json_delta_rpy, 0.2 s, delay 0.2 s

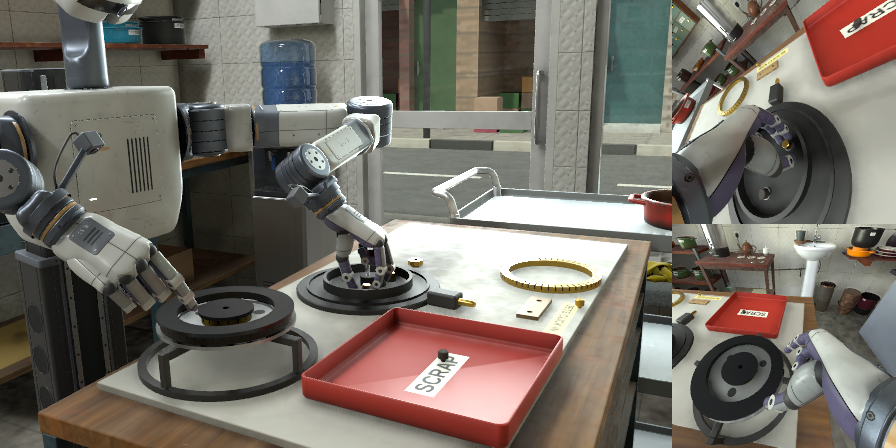R 488 -159 133, -4 58 -82, 100 7 0, 54, tips 15 -1 125, 15 94 125, 7 44 74, -10 40 67, -21 39 59. L 470 241 36, 0 0 -100, -87 -49 0, 20, tips 15 -30 124, 23 -64 126, 6 -64 125, -10 -41 66, -21 -39 59. Base. Camera 1190 -592 406, -67 71 -23, 73 68 -3

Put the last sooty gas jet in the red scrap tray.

{"left": {"position": {"x": -2.2, "y": 0.0, "z": 16.3}}}
